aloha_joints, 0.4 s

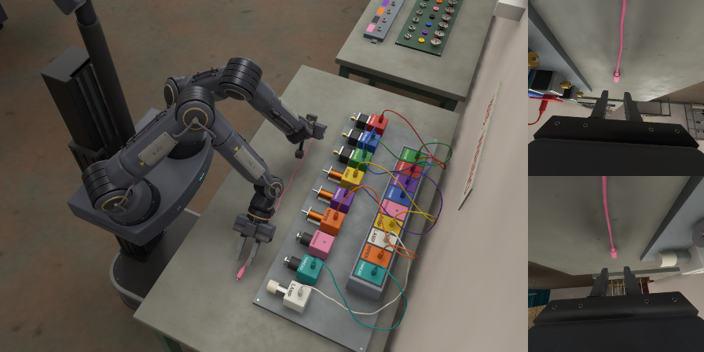R joints -52 68 -36 95 -31 63 -42, 448 -154 61, 2 -77 -64, 100 2 1, 28. L joints -31 59 -54 109 -53 33 -46, 437 419 62, 0 77 -64, -100 0 0, 28. Torso joints 518. Base. Camera 762 -675 1262, -26 54 -80, 90 43 0
[-0.535, 1.027, -0.948, 1.898, -0.925, 0.581, -0.804, 0.25, -0.902, 1.183, -0.625, 1.652, -0.542, 1.107, -0.730, 0.25, 0.518, 0.000, 0.000, 0.000]

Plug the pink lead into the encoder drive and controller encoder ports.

[-0.483, 1.069, -0.941, 1.868, -0.923, 0.555, -0.787, 0.21, -0.881, 1.212, -0.626, 1.663, -0.550, 1.064, -0.712, 0.21, 0.517, 0.000, 0.000, 0.000]
